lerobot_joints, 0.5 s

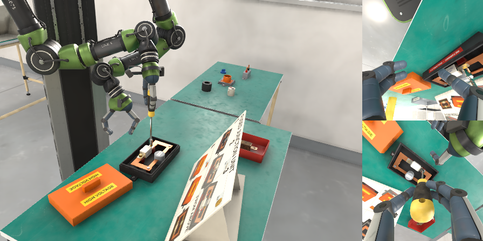R joints -71 12 98 -40 -100 -107, 297 189 225, 0 1 -100, -98 22 0, 22, tips 0 -22 145, 12 15 146, -12 19 145. L joints -78 -33 110 -40 -100 -27, 225 95 80, 37 -17 -91, 42 91 0, 59, tips 0 39 137, 12 -38 138, -12 -37 138. Torso joints 838. Base. Camera 1154 -188 685, -75 44 -49, 48 87 6
{"right_j1.pos": -70.7, "right_j2.pos": 11.7, "right_j3.pos": 97.7, "right_j4.pos": -40.4, "right_j5.pos": -100.4, "right_j6.pos": -107.2, "right_grip.pos": 17, "right_thumb_x.pos": 0.0, "right_thumb_y.pos": -21.6, "right_thumb_z.pos": 145.1, "right_index_x.pos": 11.5, "right_index_y.pos": 15.0, "right_index_z.pos": 145.5, "right_middle_x.pos": -11.5, "right_middle_y.pos": 19.1, "right_middle_z.pos": 144.9, "left_j1.pos": -78.0, "left_j2.pos": -32.5, "left_j3.pos": 110.2, "left_j4.pos": -40.0, "left_j5.pos": -99.9, "left_j6.pos": -26.8, "left_grip.pos": 47, "left_thumb_x.pos": 0.0, "left_thumb_y.pos": 39.0, "left_thumb_z.pos": 137.0, "left_index_x.pos": 11.5, "left_index_y.pos": -37.6, "left_index_z.pos": 138.1, "left_middle_x.pos": -11.5, "left_middle_y.pos": -37.2, "left_middle_z.pos": 138.0, "t1.pos": 838.0, "forward.pos": 0.0, "left.pos": 0.0, "turn_left.pos": 0.0}

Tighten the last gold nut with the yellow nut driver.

{"right_j1.pos": -69.5, "right_j2.pos": 8.1, "right_j3.pos": 103.5, "right_j4.pos": -34.2, "right_j5.pos": -89.1, "right_j6.pos": -125.7, "right_grip.pos": 5, "right_thumb_x.pos": 0.0, "right_thumb_y.pos": 6.1, "right_thumb_z.pos": 133.3, "right_index_x.pos": 11.5, "right_index_y.pos": -5.2, "right_index_z.pos": 137.2, "right_middle_x.pos": -11.5, "right_middle_y.pos": -4.1, "right_middle_z.pos": 134.9, "left_j1.pos": -78.1, "left_j2.pos": -32.4, "left_j3.pos": 110.2, "left_j4.pos": -40.0, "left_j5.pos": -100.1, "left_j6.pos": -26.9, "left_grip.pos": 47, "left_thumb_x.pos": 0.0, "left_thumb_y.pos": 39.0, "left_thumb_z.pos": 137.1, "left_index_x.pos": 11.5, "left_index_y.pos": -37.7, "left_index_z.pos": 137.7, "left_middle_x.pos": -11.5, "left_middle_y.pos": -37.8, "left_middle_z.pos": 137.9, "t1.pos": 837.8, "forward.pos": -0.1, "left.pos": 0.2, "turn_left.pos": 0.0}
